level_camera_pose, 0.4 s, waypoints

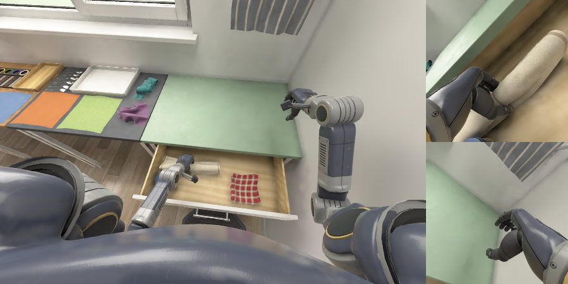R 300 427 395, 3 97 26, 11 -26 96, 60, tips 15 9 124, 21 84 125, 4 84 125, -12 84 122, -27 87 109. L -133 800 296, 3 99 10, -29 11 -95, 35, tips 22 -8 124, 22 -60 127, 5 -57 128, -12 -55 122, -28 -50 110. Base. Head 7 60. Camera 1495, 0 87 50, 100 0 0
R575607349503597526511474596060t500500500i500500500m500500500r500500500l500500500 L467700324503599510471511405035t500500500i500500500m500500500r500500500l500500500 B500500500 E500500

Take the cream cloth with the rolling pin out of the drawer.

L467692322503599510471511405021t497456490i498524491m500517492r501505498l501502499
